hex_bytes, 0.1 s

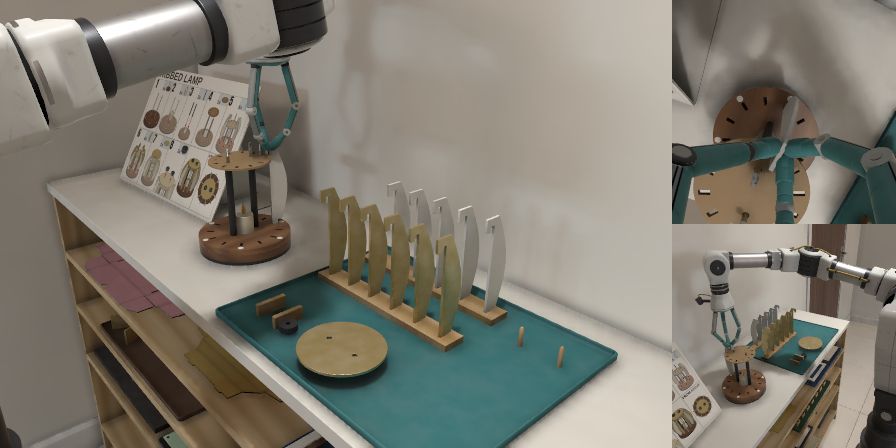R -124 286 1054, -1 100 1, 54 1 -84, 0, tips 0 -9 199, 5 3 199, -4 3 199. Base. Camera 478, 0 39 92, 100 1 0

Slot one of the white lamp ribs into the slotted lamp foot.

7FF7FF819800800800F83800800800800800800800800800800800800
